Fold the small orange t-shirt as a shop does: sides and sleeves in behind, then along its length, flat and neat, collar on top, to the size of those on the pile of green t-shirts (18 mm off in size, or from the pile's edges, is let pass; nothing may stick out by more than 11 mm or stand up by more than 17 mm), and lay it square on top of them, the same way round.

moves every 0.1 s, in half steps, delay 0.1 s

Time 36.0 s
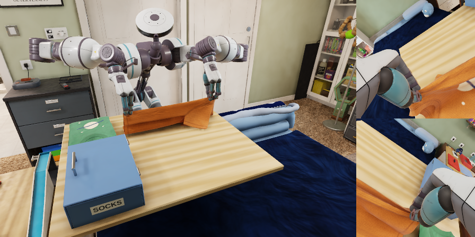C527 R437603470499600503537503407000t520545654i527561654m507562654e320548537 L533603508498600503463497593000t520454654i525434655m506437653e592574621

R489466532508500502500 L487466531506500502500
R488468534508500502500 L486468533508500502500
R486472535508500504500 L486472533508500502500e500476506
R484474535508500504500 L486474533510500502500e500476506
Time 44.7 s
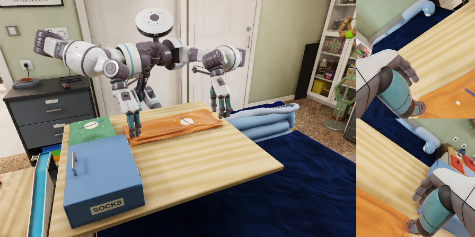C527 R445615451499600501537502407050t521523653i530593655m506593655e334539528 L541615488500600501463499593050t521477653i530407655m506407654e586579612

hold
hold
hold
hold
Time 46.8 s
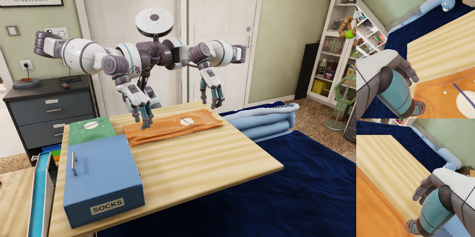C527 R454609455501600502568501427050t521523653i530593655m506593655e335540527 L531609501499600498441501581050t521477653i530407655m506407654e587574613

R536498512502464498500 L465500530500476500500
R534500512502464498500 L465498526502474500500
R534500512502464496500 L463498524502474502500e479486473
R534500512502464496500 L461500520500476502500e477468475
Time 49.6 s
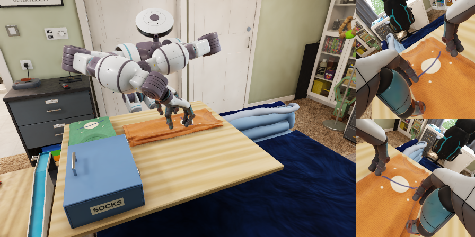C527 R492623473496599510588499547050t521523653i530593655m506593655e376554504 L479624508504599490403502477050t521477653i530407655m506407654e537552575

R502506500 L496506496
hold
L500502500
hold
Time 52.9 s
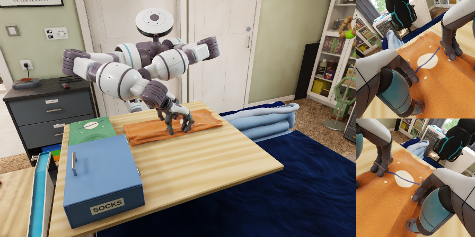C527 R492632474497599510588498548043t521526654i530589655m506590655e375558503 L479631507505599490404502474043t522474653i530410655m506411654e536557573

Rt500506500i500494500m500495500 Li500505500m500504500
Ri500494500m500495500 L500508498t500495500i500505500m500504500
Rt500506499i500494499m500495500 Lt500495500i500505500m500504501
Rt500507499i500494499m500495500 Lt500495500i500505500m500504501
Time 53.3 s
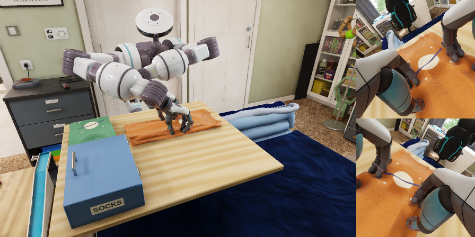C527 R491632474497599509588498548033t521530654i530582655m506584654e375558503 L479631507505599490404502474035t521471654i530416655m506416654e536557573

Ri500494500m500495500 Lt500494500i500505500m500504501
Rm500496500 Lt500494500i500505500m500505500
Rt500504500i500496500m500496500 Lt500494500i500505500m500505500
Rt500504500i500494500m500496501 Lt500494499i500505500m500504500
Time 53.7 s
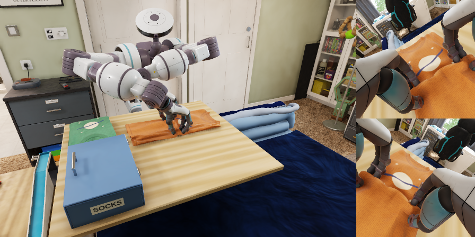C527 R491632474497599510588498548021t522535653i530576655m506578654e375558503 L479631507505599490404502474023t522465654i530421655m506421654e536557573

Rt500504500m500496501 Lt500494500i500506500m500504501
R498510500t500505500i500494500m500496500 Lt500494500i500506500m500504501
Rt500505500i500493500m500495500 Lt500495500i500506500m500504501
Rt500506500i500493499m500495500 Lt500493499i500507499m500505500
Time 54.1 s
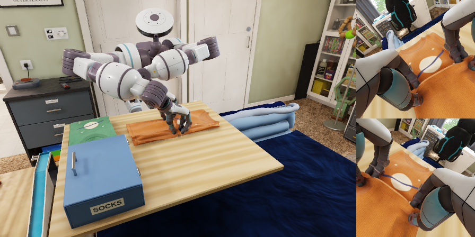C527 R491632474497599510588498548013t521539654i530570655m506573654e375558503 L479631507504599490404502474012t522460654i530427655m506427654e536557573

R500508498t500506499i500492499m500495500 L498508498t499493499i500507499m500505500
R500510498t500502499i500493499m500495500 Lt499493499i500507499m500505500
Rm500495500 Lt500498499m500505500
Ri500498499m500495500 Lt500497499m499500500
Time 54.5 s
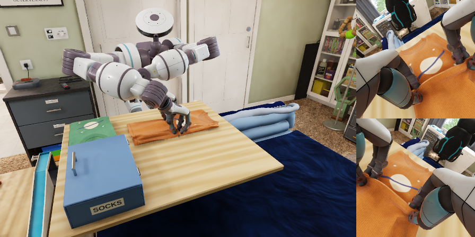C527 R492631474497599510588498548007t521539654i530565656m506568655e375558503 L479631507505599490404502474005t522457654i530432655m506431655e536557573

R498510498m500497499 Lt501486496i499508497m500503498
Rt501513497i499491497m500497498 Lt502475492i499514494m500506497
Rt502524493i499485494m500494497 Lt503467487i499519491m501509496
Rt503532488i498480491m501492495
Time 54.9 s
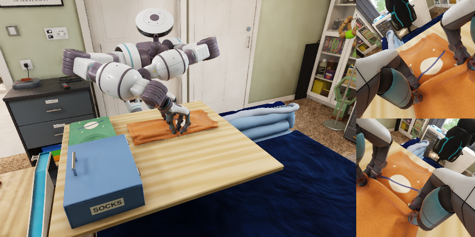C527 R492632474497599510588498548004t521539654i530561654m506565654e375558503 L479631507504599490404502474002t522456654i530434655m506433654e536557573

Rt503532489m501492496 Lt503469488
hold
L500506498
Rm500492496 Li497519492
Rt503531488i497481491m500491496
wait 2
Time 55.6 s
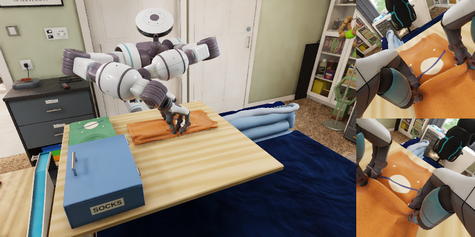C527 R491632474497599510588498548002t521540654i531561654m506564654e375558503 L479631507504599490404501474001t523455654i531434655m507433654e536558573

hold
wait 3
R500502498 L500500500
R502494498 L502492500
R504480498t504531489 L504478500
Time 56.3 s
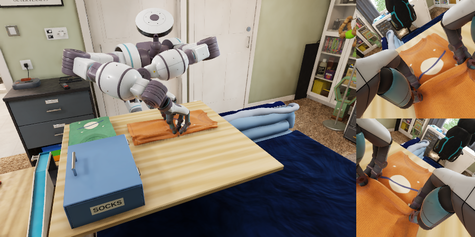C527 R491631474497599510588498548002t520541653i529562655m506564654e375558503 L479631507504599490404502474001t523455654i531434655m507433654e536557573

R506466500 L504466500
R506456504 L504458502
R506456504 L506456502e500470508
R506458502 L508456502e500464510
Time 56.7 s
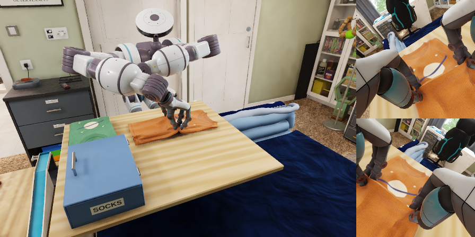C527 R492624474497599510588498548001t520541654i529562655m506564654e375555504 L480623507504599490404501474001t523455654i531434655m507434654e536554574

R508458502 L508458502e501464512
R508460502 L508458504e499464512
R508458502 L508458502e501464514
R510456504 L510458502e497464512
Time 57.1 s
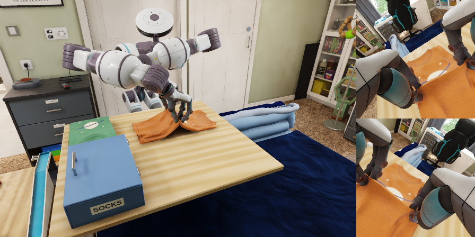C527 R494615475497599510588498548001t520541654i529562655m506564654e376552505 L482614507504599490404502474001t523455654i531434655m507434654e537547577

R512456505 L510458504e499464514
R512462505 L512458505e501468514
R510464504 L512464505e501470514
R508470502 L510472502
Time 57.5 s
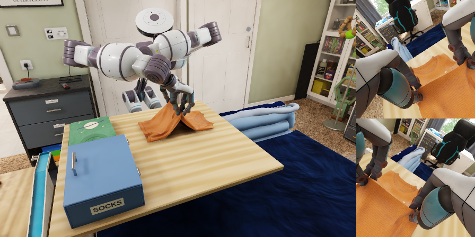C527 R496606475497599510588498548001t520541654i529562655m506564654e378548505 L484605508504599490404501474001t523455654i531434655m507434654e537539580

R506480502 L504482502
L502490500
R502498500
hold
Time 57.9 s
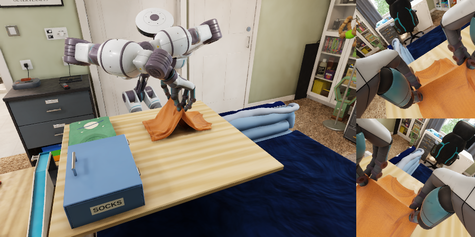C527 R497603476497599510588498548001t520541654i529562655m506564654e379546506 L485602509504599490404501474001t523455654i531434655m507434654e538536582

R500500500
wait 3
R500498500 L500498500
R498490500 L498490502e496488504
R498478502 L498480504e494478508
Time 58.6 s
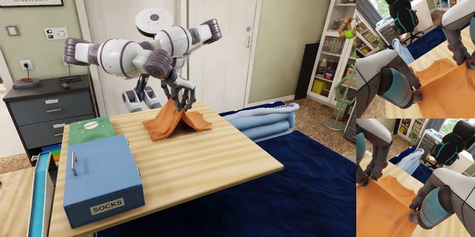C527 R497603476497599510588498548001t520541654i529562655m506564654e379546506 L485602509504599490404501474001t523455654i531434655m507434654e538536582

R498464502 L498468502e490470510
R498456502 L498460500e487466511
R496454500 L496452500e485466511
R496452500 L496450500e485464513
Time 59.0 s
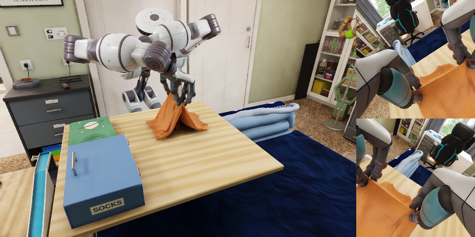C527 R497595476497599510588498548001t520541654i529562655m506564654e379543507 L484595509504599490404501474001t523455654i531434655m507434654e536530584

R498450498e500492502 L496450498e483462515
R498448498e500502500 L498450498500502498500e481462515
R496450498e502500500 L498450498e481462517
R496448498 L496448498500500500500i498520491e479462517
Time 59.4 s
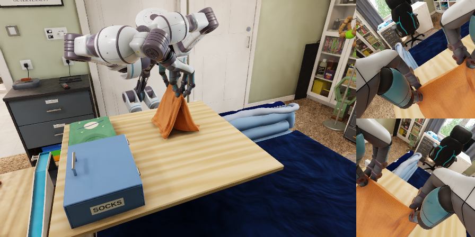C527 R496584476497599510588498548001t520541654i529562655m506564654e379542507 L484584509505599490403502474001t523455654i531434655m507434654e532522587

R498446500 L496448500e479462517
R498448502 L498448500e479464517
R498450500 L498448498i494518492e479464517
R498452498 L496450498e477466517
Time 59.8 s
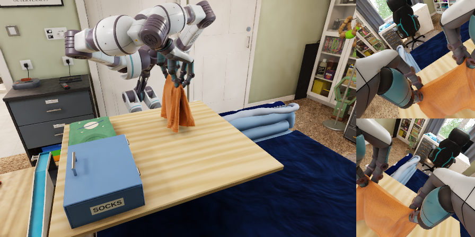C527 R495573476497599510588498548001t520541654i529562655m506564654e380539508 L483573508505599490403502474001t523455654i535435655m507434654e528514590

R496452498 L496452498e477466517
R496458500 L498458500i500520491e479472515
R498466500 L498468500e483478513
R500478500e504502498 L498480500e488486507
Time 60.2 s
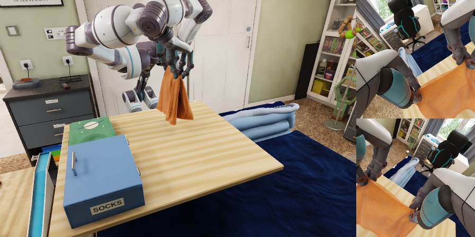C527 R495564475497599510588498548001t520541654i529562655m506564654e382535509 L482563508504599490403502474001t521455654i529434655m506434654e524508594

Re502508496 L500490498t504469488
R500500498
R500502498
hold
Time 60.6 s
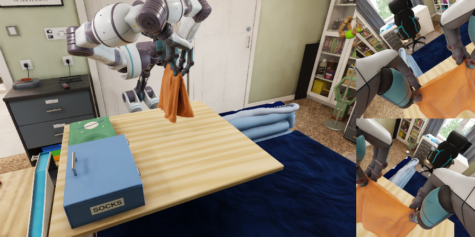C527 R495562475497599510588498548001t520541654i529562655m506564654e383535509 L482561508504599490403502474001t521455654i529434655m506434654e522506595

hold
hold
hold
hold
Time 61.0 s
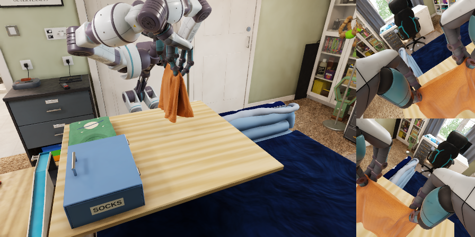C527 R495562475497599510588498548001t520541654i529562655m506564654e383535509 L482561508504599490403502474001t521455654i529434655m506434654e522506595

hold
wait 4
B500500498
B500500488
B500500472
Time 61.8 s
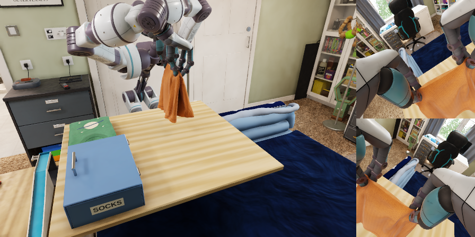C527 R494562475497599510588498548001t520541654i529562655m506564654e383535509 L482561508504599490403502474001t521455654i529434655m506434654e522506595

B500500454
Rm501491496 B500500441
B500500436
B500500439
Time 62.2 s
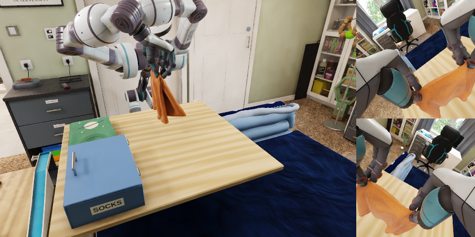C527 R471562469497599510593499537001t520541653i529562655m506564654e364535516 L463561503503599490401501486001t521455654i529434655m506434654e513506584

B500500448
B500500463
B500500482
hold
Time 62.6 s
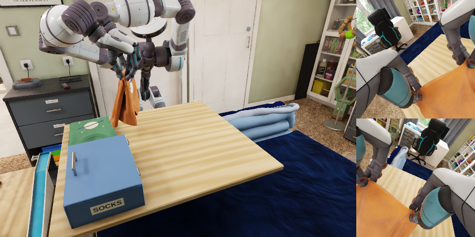C527 R439562465500599510597498523001t520541653i529562655m506564654e341535528 L436561500502599489400502501001t522455654i529434655m506434654e498506572

hold
hold
hold
hold
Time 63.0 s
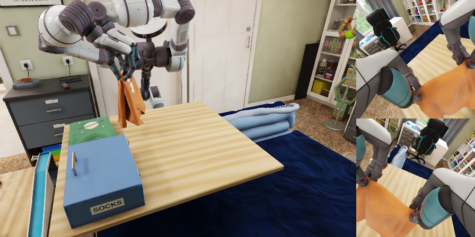C527 R439562465499599510597498522001t520542653i529562655m506564654e340535528 L436561499502599489400502502001t522455654i529434655m506434654e498506572

hold
hold
hold
hold
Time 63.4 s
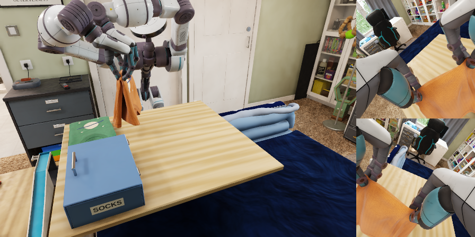C527 R438562465500599510598498522001t519542653i529562655m506564654e340535528 L435561499502599489400502502001t522455654i529434655m506434654e498506572

hold
hold
hold
hold
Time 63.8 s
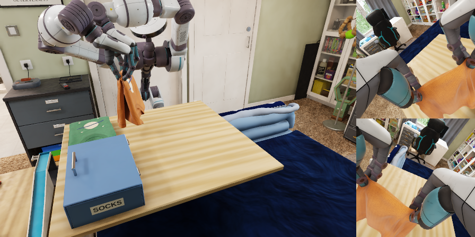C527 R438562465499599510598498522001t519542653i529562655m506564654e340535528 L435561499502599489400502502001t522455654i529434655m506434654e498506572

hold
hold
hold
hold
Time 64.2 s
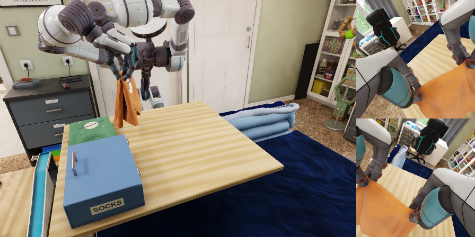C527 R438562465499599510598498522001t519542653i529562655m506564654e340535528 L435561499502599489400502502001t522455654i529434655m506434654e498506572

hold
hold
hold
hold
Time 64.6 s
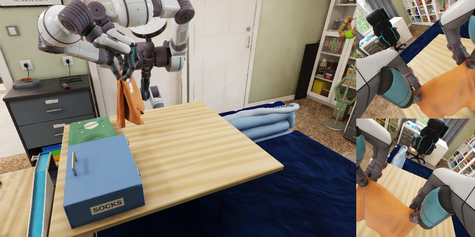C527 R438562465499599510598498522001t519542653i529562655m506564654e340535528 L435561499502599489400502502001t522455654i529434655m506434654e498506572

hold
hold
hold
hold
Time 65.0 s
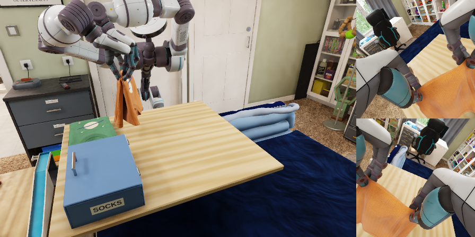C527 R438562465499599510598498522001t519542653i529562655m506564654e340535528 L435561499502599489400502502001t522455654i529434655m506434654e498506572

hold
hold
hold
hold
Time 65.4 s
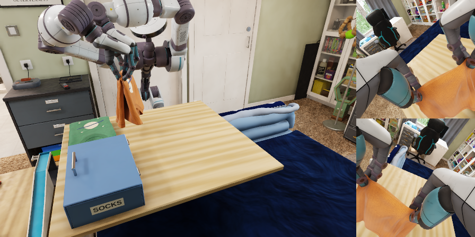C527 R438562465499599510598498522001t519542653i529562655m506564654e340535528 L435561499502599489400502502001t522455654i529434655m506434654e498506572

hold
hold
hold
hold
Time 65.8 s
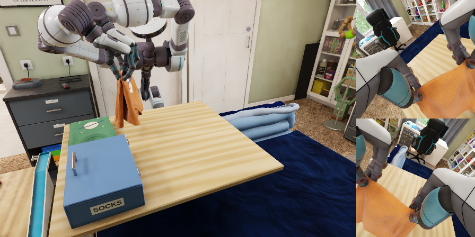C527 R438562465499599510598498522001t519542653i529562655m506564654e340535528 L435561499502599489400502502001t522455654i529434655m506434654e498506572

hold
hold
R498500498500502500500 L498500500500502500500
R494498496500504500500 L496500500500504500500
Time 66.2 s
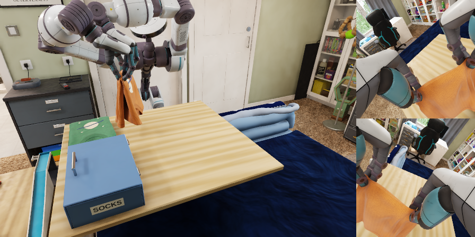C527 R438562465499599510598498522001t519542653i529562655m506564654e340535528 L435561499502599489400502502001t522455654i529434655m506434654e498506572

R486498493498508500500 L494500498500506500500
R478498493498512500500 L492500494500510500500e508514490
R470500491500514500500 L490500492500514500500e513518487
R466500488500516500500 L491500488500518500500e513520487
